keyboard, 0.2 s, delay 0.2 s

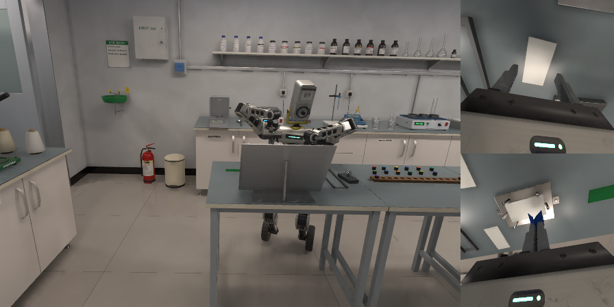R 256 461 1635, -1 100 1, -100 0 -1, 3. L 440 548 1472, 0 100 0, -100 0 10, 75. Base. Camera 605, 1 29 96, 100 -3 0

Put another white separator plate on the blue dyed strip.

R> d2 f23 s1 x3
